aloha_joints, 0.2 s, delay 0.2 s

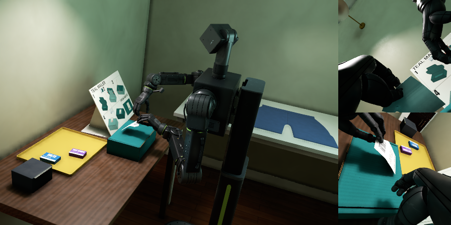R joints 54 58 -63 110 85 -62 -15, 457 -175 150, -13 -3 -99, 47 88 -9, 50, tips 13 8 105, 18 71 105, 4 71 105, -11 71 102, -23 72 92. L joints -4 6 -58 108 -101 -57 83, 416 -41 164, 92 4 -38, -38 6 -92, 0, tips 13 -35 104, 18 -44 105, 3 -45 105, -10 -42 102, -24 -42 91. Torso joints 749. Base. Camera -142 1396 913, 25 -88 -40, -94 -33 13
[-0.077, 0.113, -1.014, 1.885, -1.767, -0.991, 1.456, 0.00, 0.013, -0.035, 0.104, 0.018, -0.044, 0.105, 0.003, -0.045, 0.105, -0.010, -0.042, 0.102, -0.024, -0.042, 0.091, 0.947, 1.013, -1.101, 1.928, 1.489, -1.091, -0.269, 0.62, 0.013, 0.008, 0.105, 0.018, 0.071, 0.105, 0.004, 0.071, 0.105, -0.011, 0.071, 0.102, -0.023, 0.072, 0.092, 0.749, 0.000, 0.000, 0.000]

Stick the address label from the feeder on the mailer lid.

[-0.074, 0.112, -1.066, 1.737, -1.865, -1.076, 1.614, 0.00, 0.014, -0.043, 0.101, 0.017, -0.038, 0.103, 0.003, -0.042, 0.103, -0.010, -0.041, 0.101, -0.024, -0.043, 0.091, 0.946, 1.013, -1.101, 1.928, 1.490, -1.090, -0.269, 0.62, 0.013, 0.008, 0.105, 0.018, 0.070, 0.105, 0.004, 0.071, 0.105, -0.011, 0.072, 0.102, -0.023, 0.072, 0.092, 0.749, 0.000, 0.000, 0.000]
